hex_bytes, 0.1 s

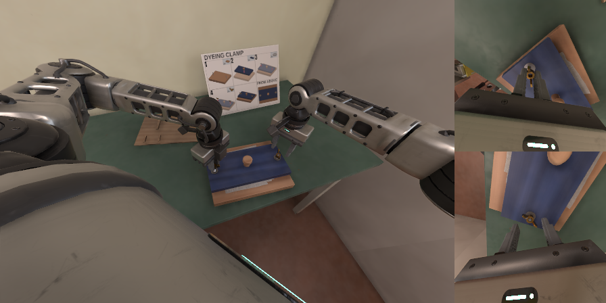R 189 413 334, 0 100 0, -73 0 68, 46. L -45 428 276, 1 100 0, 61 0 79, 15. Base. Head 33 52. Camera 519, 0 79 61, 100 0 0

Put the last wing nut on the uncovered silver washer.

80080080080080080094A7FD7FB81A800800800EC0800800800800800
